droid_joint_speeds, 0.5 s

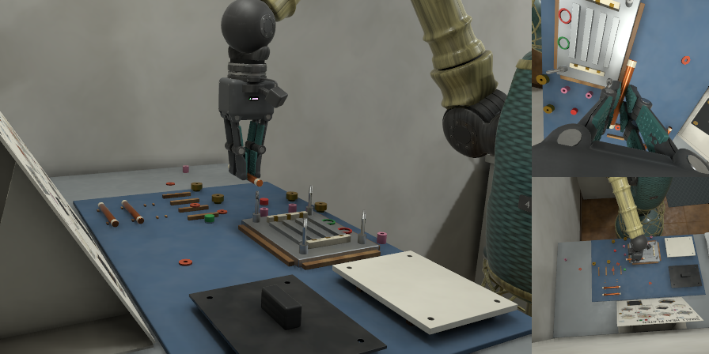R joints 159 13 7 110 -20 -52 -67, 675 -254 125, 0 -1 -100, 99 -14 0, 11. Torso joints 421. Base. Camera 1186 525 342, -56 -79 -24, -82 57 3

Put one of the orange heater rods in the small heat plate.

[0.15, 0.29, 0.52, 0.13, -0.36, -0.35, 0.59, 0.94, 0.001, 0.000, 0.000, 0.000]
